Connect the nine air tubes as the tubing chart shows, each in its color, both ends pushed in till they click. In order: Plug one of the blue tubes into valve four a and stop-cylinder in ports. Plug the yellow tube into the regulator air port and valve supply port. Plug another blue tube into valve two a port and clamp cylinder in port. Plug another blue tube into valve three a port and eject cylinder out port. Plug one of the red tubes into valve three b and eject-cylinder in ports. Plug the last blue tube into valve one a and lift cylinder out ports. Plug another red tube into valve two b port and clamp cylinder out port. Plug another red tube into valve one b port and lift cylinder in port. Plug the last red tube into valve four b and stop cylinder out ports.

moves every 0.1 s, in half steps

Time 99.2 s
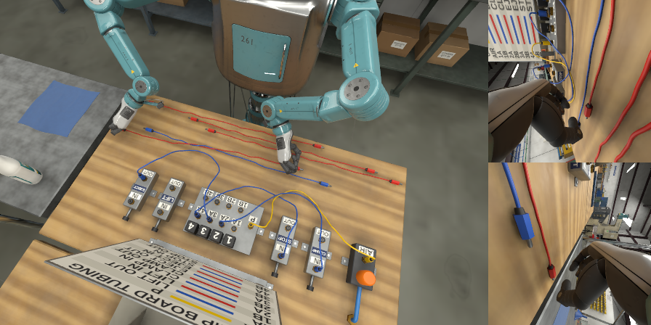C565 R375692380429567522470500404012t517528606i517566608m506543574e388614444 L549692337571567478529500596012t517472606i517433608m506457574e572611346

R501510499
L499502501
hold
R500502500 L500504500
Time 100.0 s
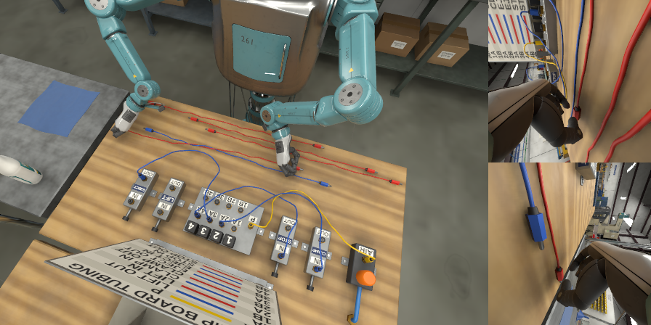C565 R374697379429567522470500405012t517528606i517566608m506543574e389616442 L549698337571567478529500596012t517472606i517433608m506457574e570616346

R501526499 L502522509
R500524500 L505512512
R500520500 L502510509
R500514500 L500512503
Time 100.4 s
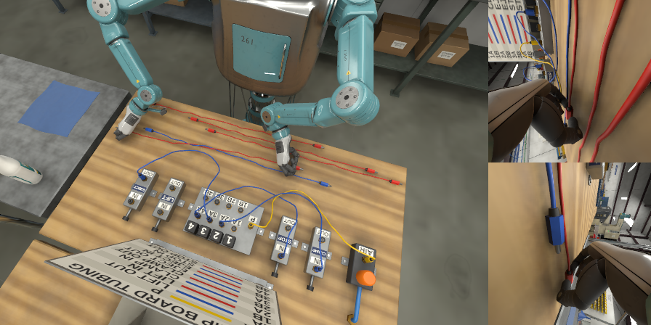C565 R374701379429567522470500405012t517528606i517566608m506543574e390619440 L549701339571567478529500596012t517472606i517434608m506457574e570619347

R500506500
L500506500
R500506500501500499500
Rt501500501 Lt501500501
Rt501502500i500497500 Lt501498501i500502501
R500504500t501505500i501495500 L500504500t501496501i500505501
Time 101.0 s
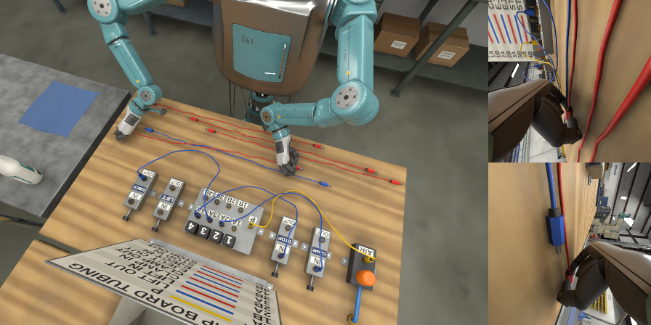C565 R374701379429567522470500405011t517528606i517565608m506543574e390619440 L549701339571567478529501596011t516471606i517434608m506457574e570620347

R500502500
Ri501495500 Lt501497500i501505500
Ri500495500 Lt501498500i501506500
Rt500502500i500495500 Lt501498500
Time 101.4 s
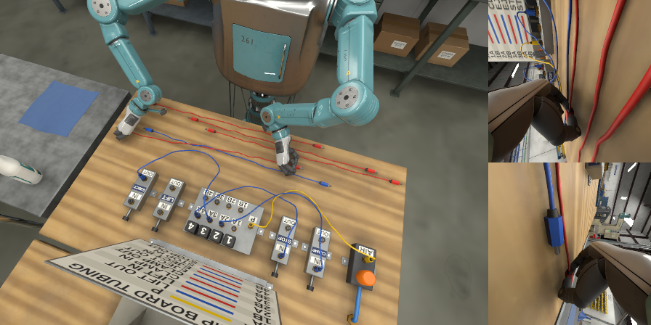C565 R374701379429567522470500405005t517532606i518560608m506543574e390619440 L549701338571567478529501596005t517468607i518438608m506457574e570620347

R500504503t500498500i500499500 Lt501498500i501506500
Rt501501499i501497498m500500499 Li500501500
Rt501505498i501495497m500500497 Lt501499499i501504498m500500499
Rt501507496i501493496 Lt501495497i501508496m500500497
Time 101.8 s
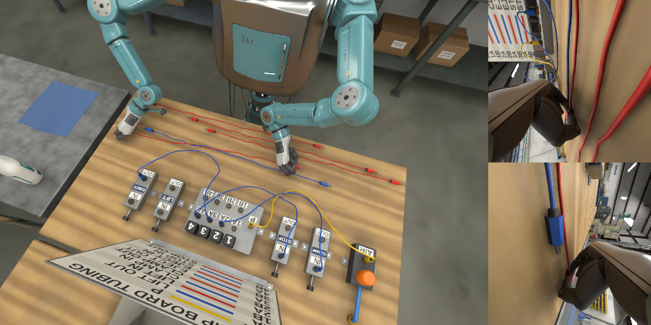C565 R374701379429567522470500405004t517533606i518559607m506544572e390619440 L549701338571567478529501596003t517467606i518439608m506457574e570619347

Rt501506497m500500497 Lt501493496i502510495
Rt501508497i501492497m500500497 Lm500500497
Rm500500497 Lm500500497
Rt502509496i502490496m500500497 L500504503t501490495i502512494m500500497
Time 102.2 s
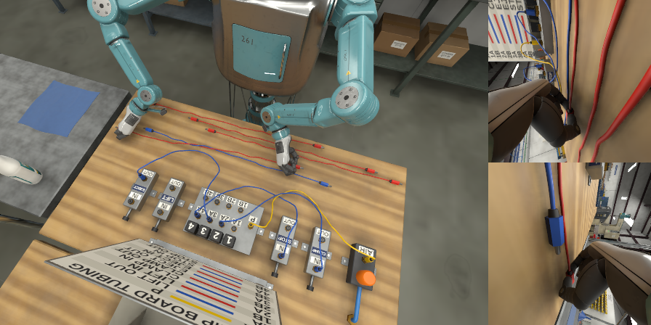C565 R374701379429567522470500405003t517534606i518559607m506544569e390619440 L549701338571567478529501596003t517467606i518440608m506457570e570620347

R499496501t502517491i503484491m500500497 L500498503t503483491i504518490m500500497
R499490501t503522486i504480486m500500497 L501490501t503478486i505522485m500500497
R499482501t503521487i504481487m500500497 L500482500t503477486i505522485m500500497
R501476501t502519489i502483490m500500497 L500478500t502480488i504519488m500500497e502480496
